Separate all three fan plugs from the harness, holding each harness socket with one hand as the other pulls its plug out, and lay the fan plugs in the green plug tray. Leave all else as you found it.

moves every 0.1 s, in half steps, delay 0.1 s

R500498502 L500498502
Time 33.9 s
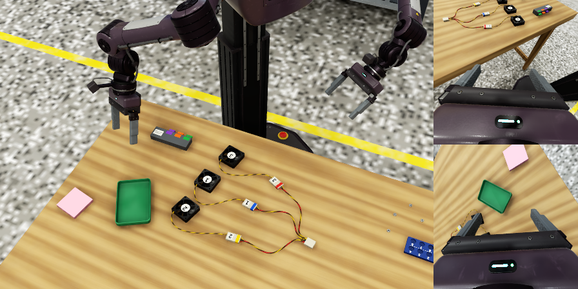C551 R421788493490589455444532576110e480688491 L580804530428558461453501588110e643752630

Le508492495
Le518476493
Le521468490
Le521466488
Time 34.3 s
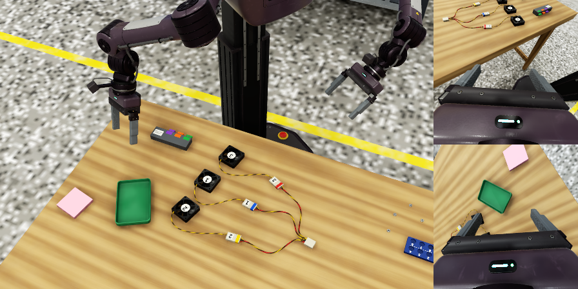C551 R421788493490589455444532576110e480688491 L580804530428558461453501588110e644750629

Le519468489
Le517468487
Le517468487
R500498502500500500460 L500498502500500500460e515472487
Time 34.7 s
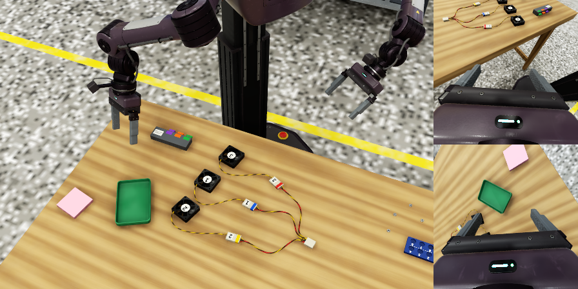C551 R421788493490589455444532576110e480688491 L580804530428558461453501588110e649742627

R509498491498492502460e502486504 L487494491504494506460e507490481
R522496478494480502460e501468508 L474486476509488511460
R532494466492472505500e493456517 L463478463515482517460
R537494457492468505460e497458516 L457474455520478521470
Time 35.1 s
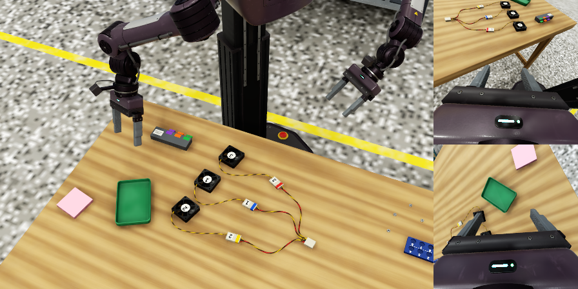C551 R424788490493587452436533569100e479685492 L576802526427556460448493585070e650740624

R539494455492464505460e507478508 L452472451520478523500
R539494457492464507461e514494503 L452474449520478523500
R541494457492466507500e514492503 L452472449520476523500
R543492457490466505500e501478510 L454472451518476523500
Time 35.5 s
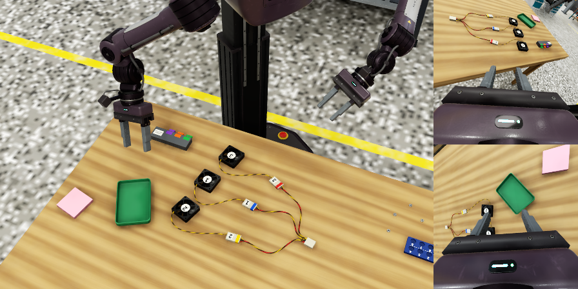C551 R432787479503584446419533548068e480680495 L565796515426550456437471572040e647746615

R541492459490464505500e495478510 L454472451518476523500
R539492459492464505500e504492504 L452474451520476523500
R539492459492464507500e514500499 L454472451520476523500
R541494459492464507500e512502499 L456472449520478523500
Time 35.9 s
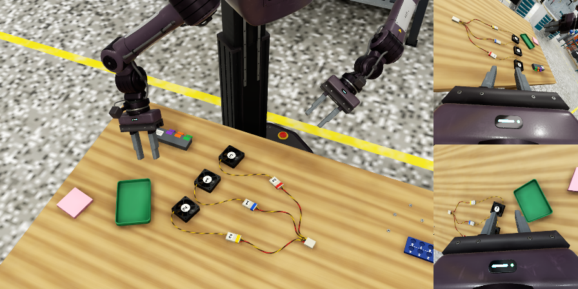C551 R441786469515581444408532522040e480676496 L555790503426544449433450554040e641753607

R543494463492466505500e500492504 L454474451520478523500
R544492465490466505500e491484509 L454472451520476523500
R542492467490466505500e496492504 L454472453518476523500
R542492469492464505500 L454472451518476523500
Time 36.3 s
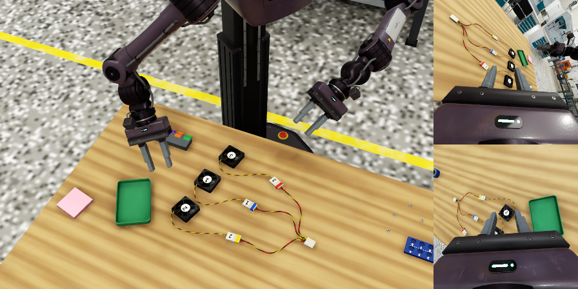C551 R451785460526579444404528495040e480675497 L545785491428540443436431533040e634759598

R544494469492464507500 L456474449520476523500
R544494469490466507500 L458474451520478521500
R546494471492466505500 L456474451520478521500
R544494475492464505500e502502498 L456474451520476523500
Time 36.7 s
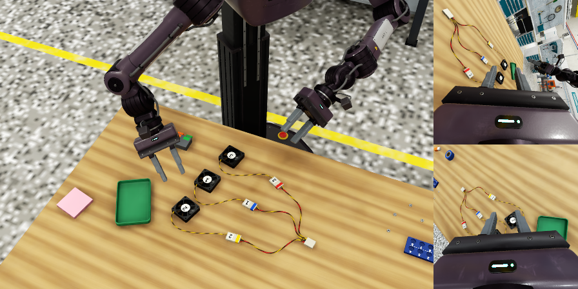C551 R460784452537577448408523468040e482676496 L535779480432537437445417511040e624763588

R544492475492464505500e488490505 L456474453520476523500
R542492477490466505500e494496502 L454474453520476523500
R542492477490466507500e508508495 L454472451520476523500
R546494477492464507500 L456474451518476523500
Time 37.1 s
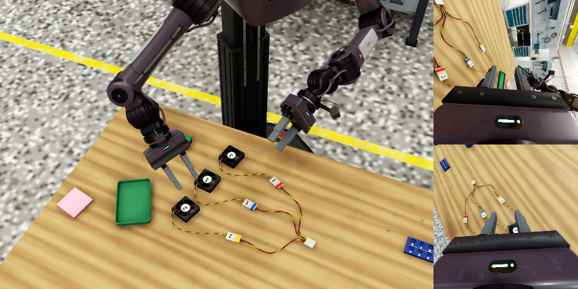C551 R470783446548576455420516443040e482675497 L524774468438536431460409488040e611766579

R547494479492464507500 L458474451518478521500
R545494481492466505500 L458476453520478521500
R545494481492466505500e496508496 L465478464515480519500
R545494481492464505500e488504499 L476484478511486513500e466486474
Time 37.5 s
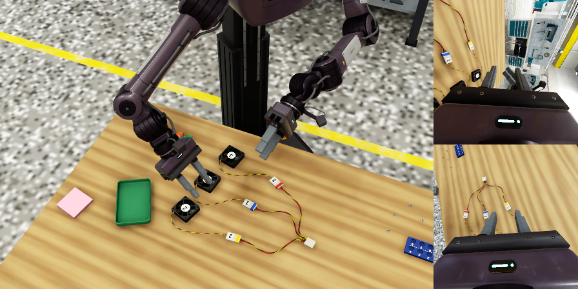C551 R480782441555576465438509422040e485678495 L514769457444537426479407469040e597764571

R543492481490464507500e496512496 L487490491e487486481
R543494483490466507500 L498494498500498502500
R537494485494474504500
R525494490496482502500
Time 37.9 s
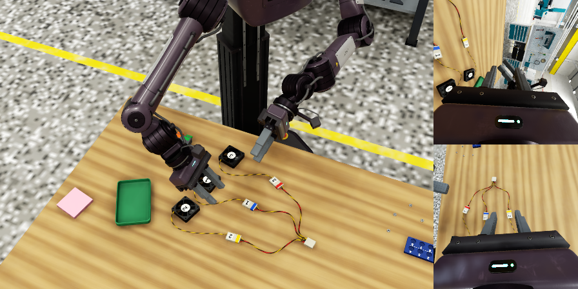C551 R489782436560576475460502408040e485679495 L512768454446537425485407465040e593763568

R510498497498490500500 L500498504500500500500
R502498502
R500496504498500500500
hold
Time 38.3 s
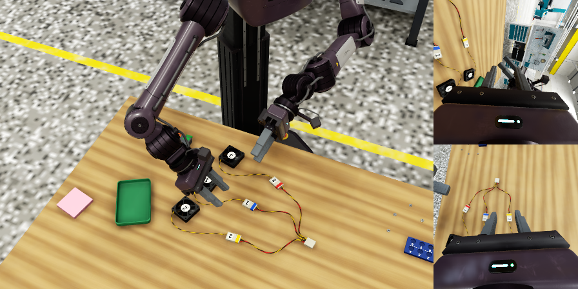C551 R491781434561576478466501406040e485681494 L512768454446537425485407465040e593763568

hold
hold
hold
R500498504
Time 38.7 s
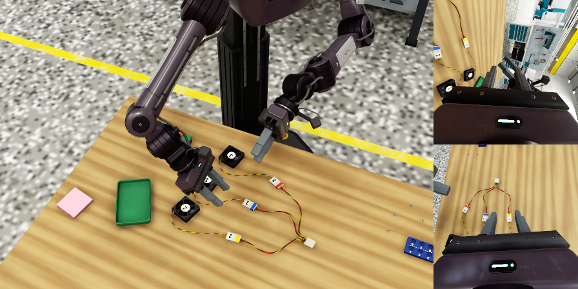C551 R491781434561576478466500406040e486681494 L512768454446537425485407465040e593763568

R500496506 L502496506
hold
hold
hold
hold
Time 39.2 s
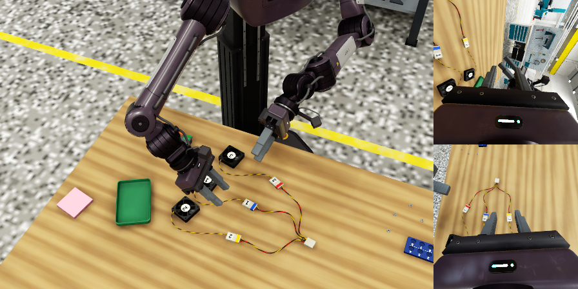C551 R491781435561576478466500406040e486680494 L512767454446537425485407465040e593763568

R500500504 L500500504
R500508504e496516498 L500508504e498506496
R500520504e496528498 L500520504e498518496
R500532504e496540498 L500532502e498530496
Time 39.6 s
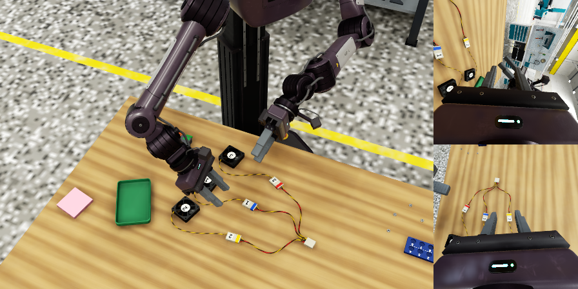C551 R491783435561576478466500406040e486681494 L512769454446537425485407465040e593764568

R502542502e496548496 L500542502e496538496
R502548502e496554494 L500548504e496542498
R500546504e498552496 L500546504e498540498
R500540504e498548498 L502540504e498538496
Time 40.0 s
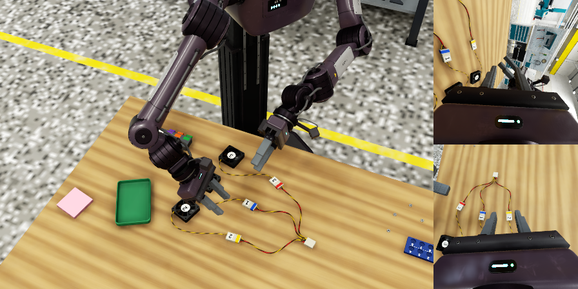C551 R491793435561576478466500406040e485690494 L512779454446537425485408465040e593772568

R500536504e498546498 L502536504e498538496
R502536504e498546498 L502538504e498538496
R502538504e496546498 L500538502e498538496
R500540504e496548498 L500540502e496538496
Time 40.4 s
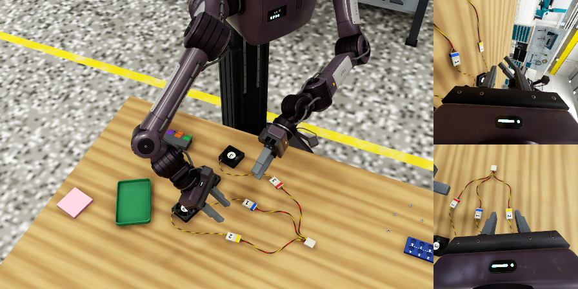C551 R491802435561576478466500406040e486700494 L512788454446537425485407465040e593781568

R500538504e496548498 L500538504e496538496
R500538504e498546498 L500538504e498538496
R500538504e498548498 L500538504e498538496
R500538502e498548498 L502538504e498538496
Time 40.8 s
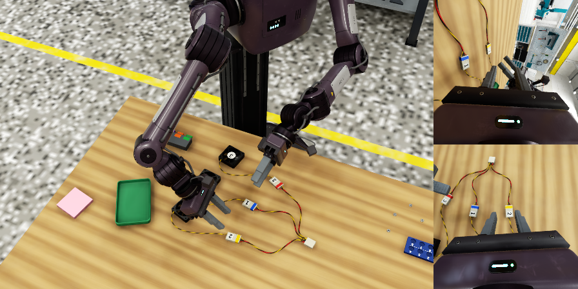C551 R491811435561576478466500406040e485709494 L512798454446537425485407465040e593791568

R502534502e496544498 L502536502e498538496
R502526504e498538500 L500528502e498536494
R500514504e498526500 L500514504e498522494
hold
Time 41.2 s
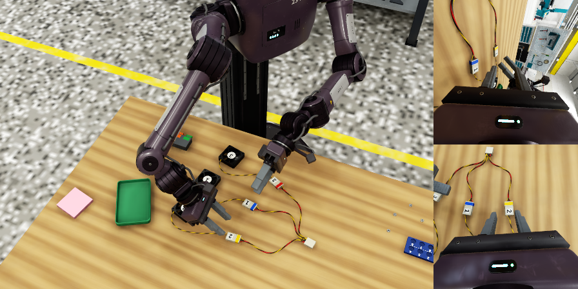C551 R491819435561576478466500406040e486717494 L512805454446537425485407465040e593800568

hold
hold
hold
hold
